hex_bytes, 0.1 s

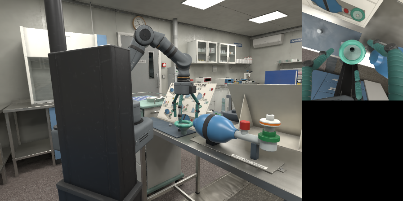R 168 230 838, 0 100 0, 100 0 7, 122. Base. Camera 1199, -1 15 99, 100 4 0

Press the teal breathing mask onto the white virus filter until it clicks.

80380080D8008008000B7800800800
